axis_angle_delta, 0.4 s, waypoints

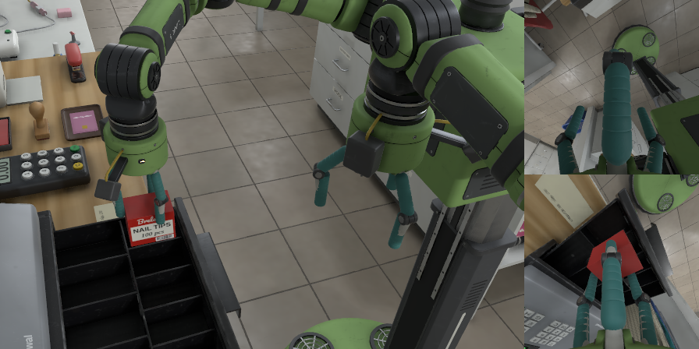R 534 -51 150, -1 -1 -100, -100 3 1, 58. L 302 178 280, 0 0 -100, 0 -100 0, 102. Camera 608 553 712, -31 -70 -64, -93 36 6

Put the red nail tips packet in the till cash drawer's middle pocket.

right position: -0.5 9.2 -1.3; rotation: 0.40 -0.20 0.89 1.1; gripper: 5.2
left position: 0.0 0.0 0.0; rotation: -1.00 0.06 0.03 0.1
